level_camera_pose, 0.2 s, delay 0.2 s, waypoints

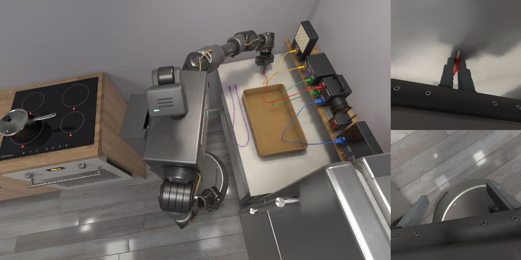R -68 1467 84, -31 88 -36, -95 -24 22, 110. L 374 1163 970, 6 96 -29, 98 0 21, 9. Base. Camera 1968, -8 90 42, 100 9 0
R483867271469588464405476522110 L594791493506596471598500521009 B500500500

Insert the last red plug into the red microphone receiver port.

L588778493506596471598500520000
